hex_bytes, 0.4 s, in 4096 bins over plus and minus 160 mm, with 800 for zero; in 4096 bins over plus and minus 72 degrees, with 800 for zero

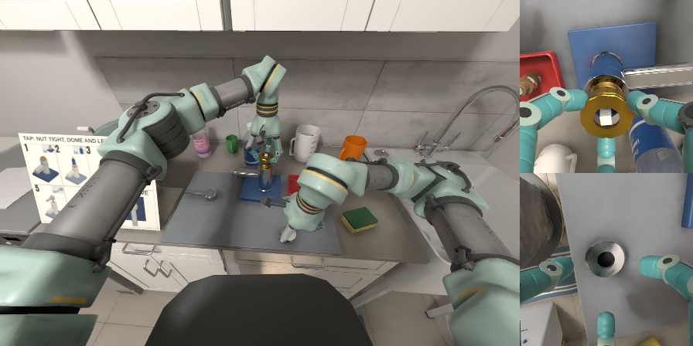R 93 437 258, -8 98 20, 64 -11 76, 67, tips 0 -42 146, 36 20 147, -36 20 147. L 20 353 471, 0 100 0, -96 0 -28, 40, tips 0 28 145, 24 -13 146, -24 -14 146. Base. Head -1 42. Camera 531, 0 68 74, 100 0 0

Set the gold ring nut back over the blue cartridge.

80080080080080080086D8008008008008008008008008008018028477FE8007F2D29800800800800800800800800800800800800800800
